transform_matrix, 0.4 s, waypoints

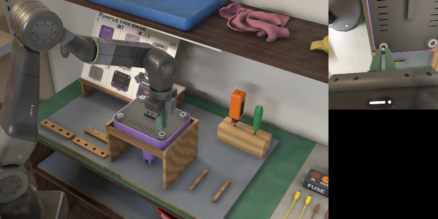R 291 -437 1044, 0 0 -100, 82 -57 0, 8. Camera -757 -458 1908, 79 1 -61, 1 -100 -1
matrix: 0.566 0.825 0.001 0.291 0.825 -0.566 -0.004 -0.437 -0.003 0.003 -1.000 1.044; gripper: 0.008

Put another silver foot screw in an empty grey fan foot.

matrix: 0.567 0.824 0.004 0.292 0.824 -0.567 -0.002 -0.438 0.001 0.004 -1.000 1.032
